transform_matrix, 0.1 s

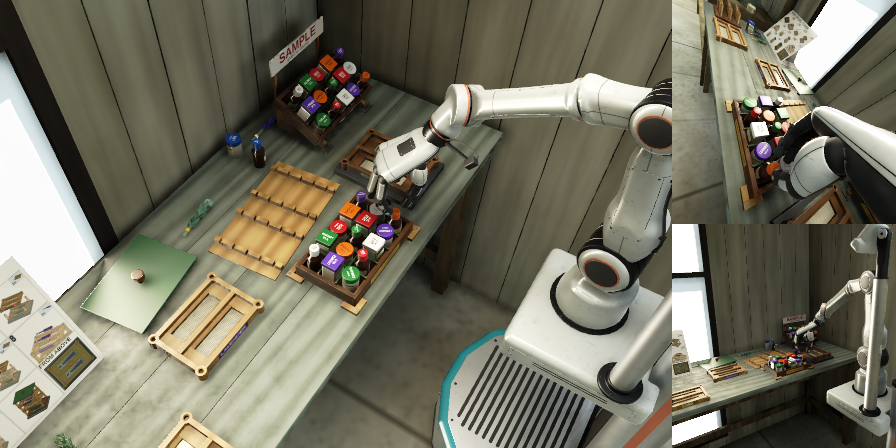R 532 51 123, 0 0 -100, 71 70 0, 20, tips 21 46 176, 34 88 178, 9 87 177, -14 57 94, -30 55 84. Base. Camera 104 950 1288, 35 -52 -78, -84 -55 -1
matrix: -0.701 0.713 -0.002 0.532 0.713 0.701 0.002 0.051 0.003 0.000 -1.000 0.123; gripper: 0.020; thumb: 0.021 0.046 0.176; index: 0.034 0.088 0.178; middle: 0.009 0.087 0.177; ring: -0.014 0.057 0.094; little: -0.030 0.055 0.084
base: 0.000 0.000 0.000

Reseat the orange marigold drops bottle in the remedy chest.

matrix: -0.701 0.713 -0.002 0.532 0.713 0.701 0.002 0.051 0.003 0.000 -1.000 0.117; little: -0.029 0.055 0.084
